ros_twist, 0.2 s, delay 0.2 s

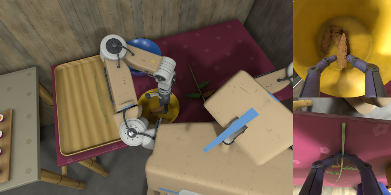R 339 7 17, 35 23 -91, -54 84 0, 0, tips 0 -7 146, 0 9 146. L 269 227 35, -12 1 -99, 87 49 -10, 25, tips 0 20 146, 0 -21 147. Base. Camera -167 151 949, 46 16 -88, 23 -97 -6

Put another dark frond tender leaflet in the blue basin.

right_twist: {linear: {x: 0.000, y: 0.000, z: 0.000}, angular: {x: 0.00, y: 0.00, z: 0.00}}
right_gripper: {position: 0.000}
right_thumb: {thumb_x: 0.000, thumb_y: 0.000, thumb_z: 0.000}
right_index: {index_x: 0.000, index_y: 0.000, index_z: 0.000}
left_twist: {linear: {x: 0.078, y: -0.077, z: 0.137}, angular: {x: 0.00, y: 0.00, z: 0.00}}
left_gripper: {position: 0.031}
left_thumb: {thumb_x: 0.000, thumb_y: 0.000, thumb_z: 0.000}
left_index: {index_x: 0.000, index_y: 0.000, index_z: 0.000}
cmd_vel: {linear: {x: 0.000, y: 0.000}, angular: {z: 0.00}}
